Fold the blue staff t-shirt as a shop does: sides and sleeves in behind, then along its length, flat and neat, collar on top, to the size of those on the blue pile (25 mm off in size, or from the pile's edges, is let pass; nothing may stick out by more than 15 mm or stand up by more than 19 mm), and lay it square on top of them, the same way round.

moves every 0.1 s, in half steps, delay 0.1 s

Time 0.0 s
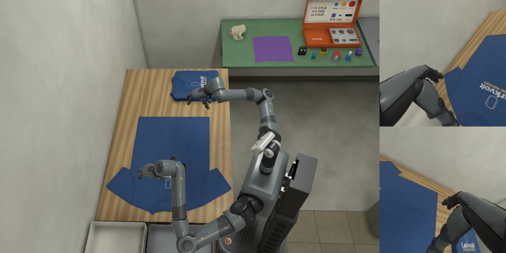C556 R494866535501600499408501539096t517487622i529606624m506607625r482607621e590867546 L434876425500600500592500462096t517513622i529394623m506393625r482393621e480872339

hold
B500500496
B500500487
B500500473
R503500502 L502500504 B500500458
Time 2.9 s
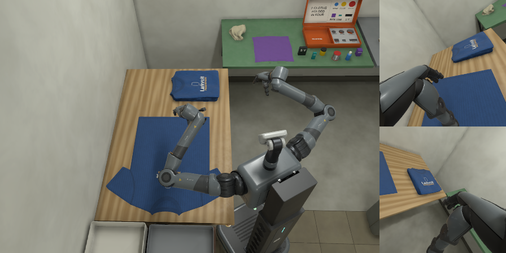C556 R592866566500600499454501589096t517487622i529606623m506607625r482607621e671867514 L475876519501600500547500412096t517513622i529394623m506393625r482393621e456872422

B500500436
R501500498 B500500431
R501500498 L500500500 B500500426
B500500424
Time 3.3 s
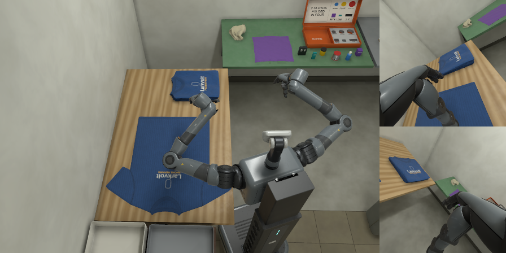C556 R622866562500600499472501596096t517487622i529606623m506607625r482607621e688867496 L498876539501600500529500404096t517513622i529394623m506393625r482393621e460872446

L503500499 B500500423
B500500425
B500500430
B500500438
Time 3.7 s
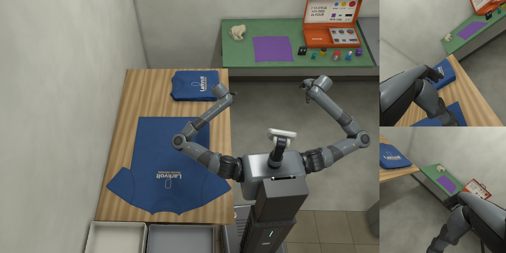C556 R654866550500600499494501600096t517487622i529606623m506607625r482607621e704867471 L529876556500600500506500400096t517513622i529394623m506393625r482393621e470872473

B500500447
B500500457
R497500501 L496500500 B500500469
B500500482
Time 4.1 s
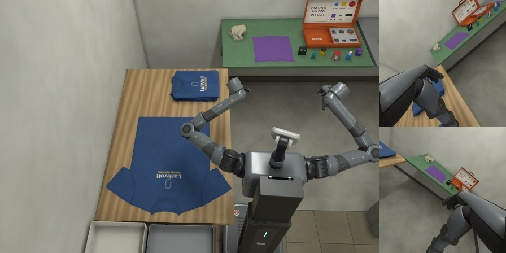C556 R674866538499600499509501600096t517487622i529606623m506607625r482607621e712867450 L551876562500600500491500400096t517513622i529394623m506393625r482393621e482872492

R495498501 L496500500 B501500494
L496500500 B508500500
B519500502
B531500501
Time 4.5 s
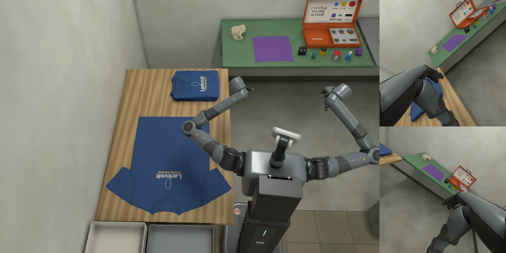C556 R676866537499600500511500599096t517487622i529606623m506607625r482607621e713867448 L554875564500600500489500401096t517513622i529394623m506393625r482393621e484872496

R503506511 B542500500
B551500500
B558500500
B562500500
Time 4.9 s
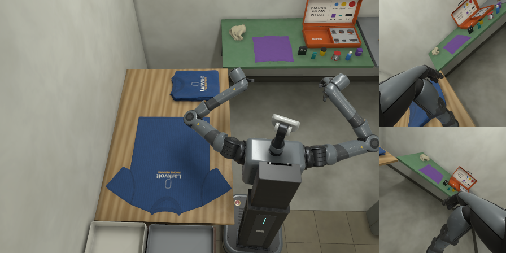C556 R678866557499600499511501599096t517487622i529606623m506607625r482607621e715867465 L556876584500600500489500401096t517513622i529394623m506393625r482393621e486872513

B565500499
B565500499
B562500500
B558500500
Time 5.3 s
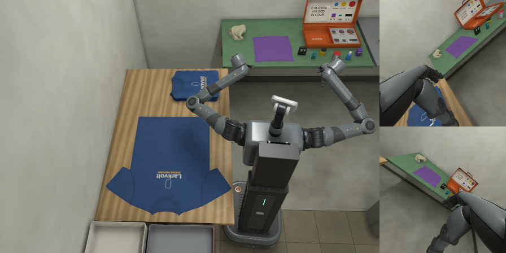C556 R682866586499600499511501599096t517487622i529606623m506607625r482607621e719867492 L559876612500600500489500401096t517513622i529394623m506393625r482393621e489872540

B551500500
B542500500
B532500500
B521500500
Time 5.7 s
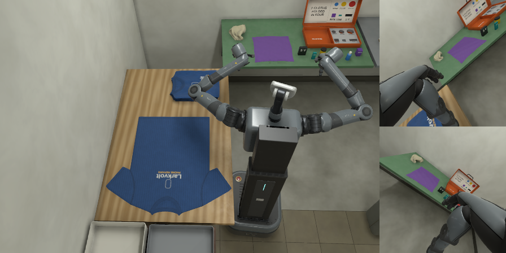C556 R684867607499600499511501599096t517487622i529606623m506607625r482607621e721867515 L562876634500600500489500401096t517513622i529394623m506393625r482393621e492872563

B509500500
B502500503
B499500508
B499500516
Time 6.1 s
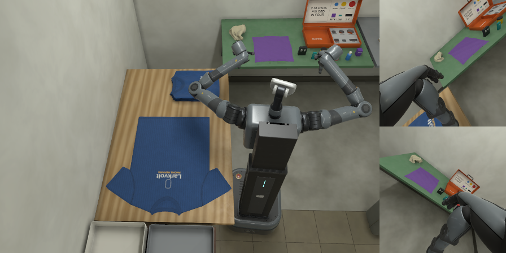C556 R684866610499600499511501599096t517487622i529606623m506607625r482607621e722867521 L562876636500600500490500401096t517513622i529394623m506393625r482393621e492872568

B500500523
L496502502 B501500530
R496500502 B500500535
B500500541
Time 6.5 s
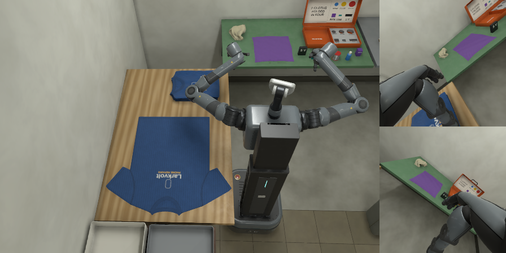C556 R675866617499600499504501600096t517487622i529606623m506607625r482607621e719867528 L551876634500600500497500400096t517513622i529394623m506393625r482393621e487872562

B500500546
B500500551
L497500501 B500500557
B500500562
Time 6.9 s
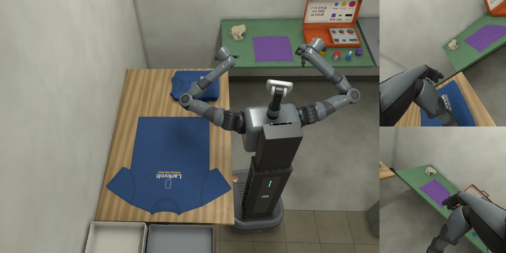C556 R655866627500600499489501599096t517487622i529606623m506607625r482607621e713867545 L530876626500600500511500401096t517513622i529394623m506393625r482393621e478872546

B500500567
R498500499 B500500570
R498500499 B500500574
B500500577
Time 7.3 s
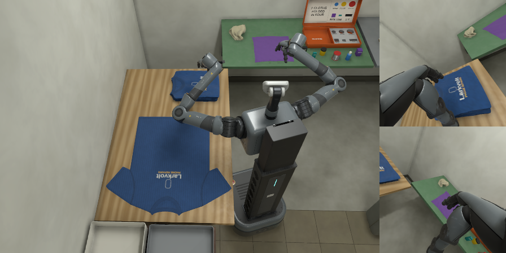C556 R626866636500600499470501595096t517487622i529606623m506607625r482607621e699867567 L503876610500600500531500405096t517513622i529394623m506393625r482393621e469872522

B500500580
R498498499 L499500497 B500500582
B500500584
B500500586
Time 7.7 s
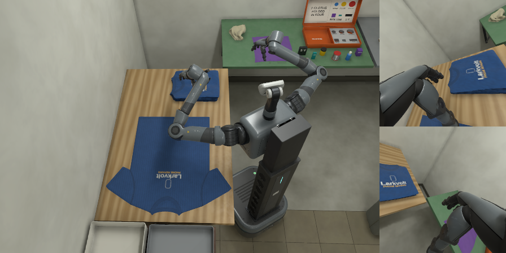C556 R589866640500600499448501585096t517487622i529606623m506607625r482607621e677867590 L477876585500600500553500415096t517513622i529394623m506393625r482393621e464872492

B500500586
B500500586
B500500586
B500500585
